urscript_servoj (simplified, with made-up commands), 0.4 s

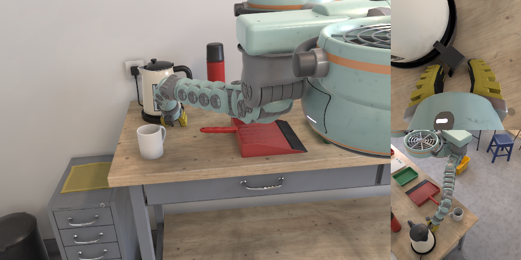R joints 75 27 -13 1 -33 -23 -121, 487 -529 17, -12 -54 -83, -98 21 0, 43. Torso joints 610. Camera 436 721 593, -2 -90 -44, -100 5 -7
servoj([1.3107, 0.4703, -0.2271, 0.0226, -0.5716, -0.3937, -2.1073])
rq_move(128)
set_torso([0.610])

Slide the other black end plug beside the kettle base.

servoj([1.3152, 0.4690, -0.2290, 0.0206, -0.5737, -0.3928, -2.1053])
rq_move(156)
